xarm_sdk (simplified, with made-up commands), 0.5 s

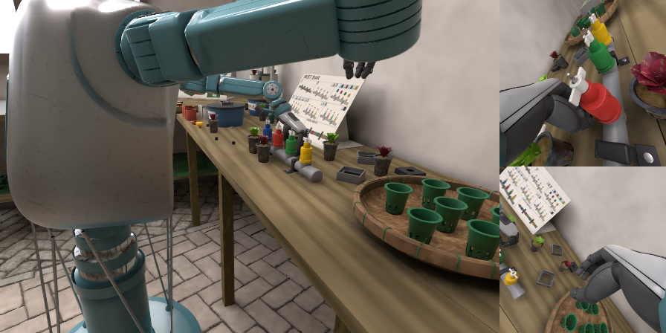R 519 -299 1052, 0 0 -100, 100 0 0, 26, tips 15 26 125, 23 67 125, 7 67 125. L 616 -22 775, -5 -2 -100, -32 95 0, 7, tips 15 -34 125, 24 -57 126, 7 -56 125. Base. Camera -82 -720 1078, 56 76 -34, 81 -59 1
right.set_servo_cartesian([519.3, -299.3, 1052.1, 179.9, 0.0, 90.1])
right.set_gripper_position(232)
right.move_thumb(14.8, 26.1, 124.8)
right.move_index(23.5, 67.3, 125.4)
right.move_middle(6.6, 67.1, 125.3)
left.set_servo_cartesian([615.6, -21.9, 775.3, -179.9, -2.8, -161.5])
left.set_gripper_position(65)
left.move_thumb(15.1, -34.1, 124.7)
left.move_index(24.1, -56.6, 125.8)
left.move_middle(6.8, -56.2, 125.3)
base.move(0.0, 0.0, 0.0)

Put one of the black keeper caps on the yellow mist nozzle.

right.set_servo_cartesian([519.5, -298.9, 1051.9, 179.8, 0.1, 90.0])
right.move_thumb(14.6, 26.2, 124.8)
right.move_index(23.5, 67.4, 125.4)
right.move_middle(6.5, 67.2, 125.3)
left.set_servo_cartesian([613.4, -25.1, 842.7, -180.0, -3.2, -152.5])
left.set_gripper_position(0)
left.move_thumb(16.6, -52.3, 119.1)
left.move_index(21.6, -48.0, 121.8)
left.move_middle(5.6, -47.5, 122.1)
